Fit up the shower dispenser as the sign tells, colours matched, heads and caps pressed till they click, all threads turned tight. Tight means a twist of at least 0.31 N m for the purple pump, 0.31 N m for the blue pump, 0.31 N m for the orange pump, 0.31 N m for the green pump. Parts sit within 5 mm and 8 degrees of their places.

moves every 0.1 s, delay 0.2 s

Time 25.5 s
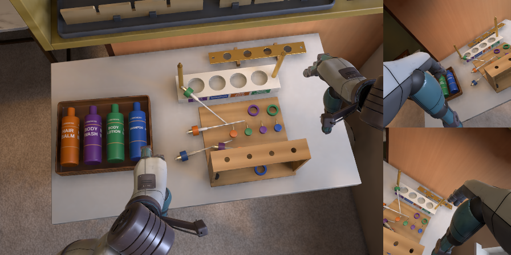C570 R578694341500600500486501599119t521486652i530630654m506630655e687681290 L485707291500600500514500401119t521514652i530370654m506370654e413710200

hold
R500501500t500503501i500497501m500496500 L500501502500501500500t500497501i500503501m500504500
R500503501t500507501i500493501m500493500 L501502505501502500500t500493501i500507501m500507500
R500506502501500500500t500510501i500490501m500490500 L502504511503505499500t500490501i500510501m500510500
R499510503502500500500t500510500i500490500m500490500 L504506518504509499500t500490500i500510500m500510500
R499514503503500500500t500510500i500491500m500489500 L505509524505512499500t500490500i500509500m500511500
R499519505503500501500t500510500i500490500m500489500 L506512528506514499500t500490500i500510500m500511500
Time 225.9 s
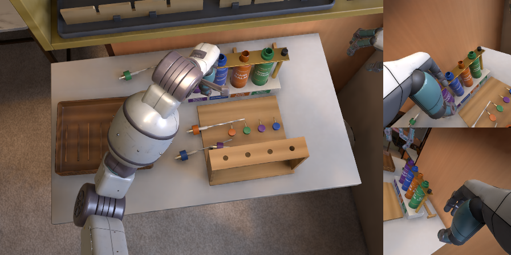C570 R625728388477595520427469562047t521524654i530592655m505592655e694674257 L516724367520598495479500402027t521477653i522411655m509446593e443752282

L503549478495496496500t500499500i500501500m499500500
L504552478495496497500t500499500i500498500
L504552478495496497500m500500501
L504553478495496497500
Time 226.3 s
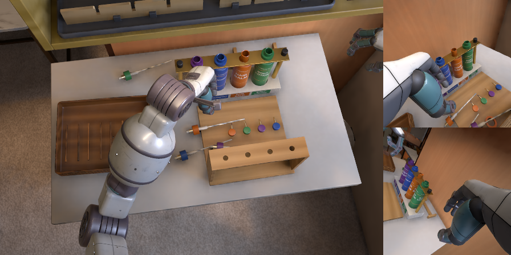C570 R625728388477595520427469562047t521524654i530592655m505592655e694674257 L518743358529595489486493401023t522473653i522414654m508446592e443765268

L504552478495497498500
L504551479496497498500
L503547481496497498500
L502537485497497498500
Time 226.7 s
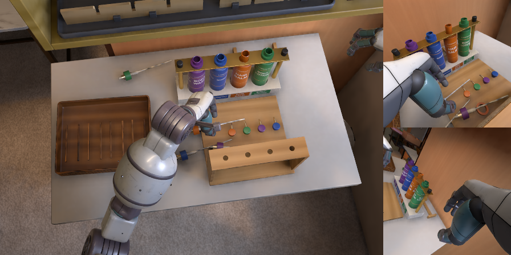C570 R625728388477595520427469562047t521524654i530592655m505592655e694674257 L520764349533593484490486401024t522473653i522411654m509446593e443775252

L501523491498498499500
L501511495
hold
L500501500
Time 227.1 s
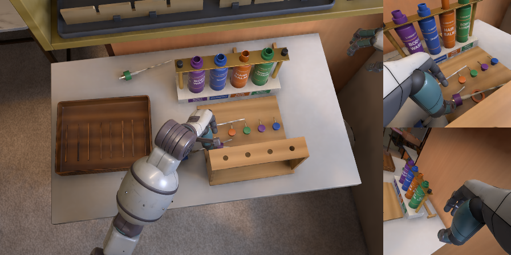C570 R625728388477595520427469562047t521524654i530592655m505592655e694674257 L521777343536591482493483402024t522473653i522411654m509446593e443779243

hold
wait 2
L502506498
L505512497
L507518496
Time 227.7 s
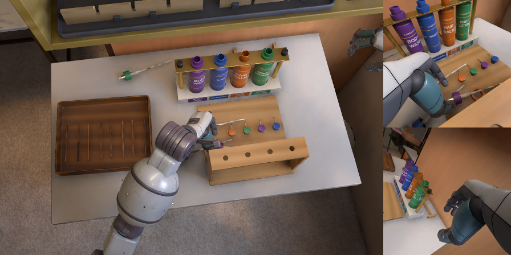C570 R625728388477595520427469562047t521524654i530592655m505592655e694674257 L521778343536591482493483402024t522473653i522411654m509446593e443779243

L508519496
L507517496
L505512497
L502507499
